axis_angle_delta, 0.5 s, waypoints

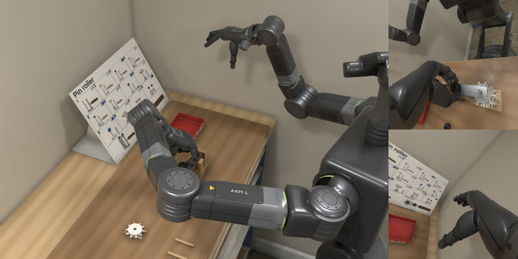R 598 -183 331, 38 0 -92, 92 0 38, 96, tips 15 -12 123, 21 106 124, 4 106 125, -13 107 122, -28 104 102. L 471 174 156, 0 1 -100, 62 78 0, 20, tips 14 -30 124, 24 -65 125, 6 -64 124, -10 -40 63, -21 -39 57. Base. Camera -148 914 1100, 47 -61 -64, -78 -62 1

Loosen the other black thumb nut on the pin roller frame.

right position: 0.0 0.0 0.0; rotation: -0.99 0.04 -0.15 0.1; thumb: 0.0 0.0 0.0
left position: -0.1 0.0 0.2; rotation: 0.00 -0.01 1.00 59.4; gripper: 0.5; thumb: 0.3 -1.5 -0.4; index: -0.1 0.8 -0.2; middle: 0.0 0.6 -0.2; ring: 0.0 0.0 -0.5; little: 0.1 -0.1 -0.4
base: 0.0 0.0 0.0
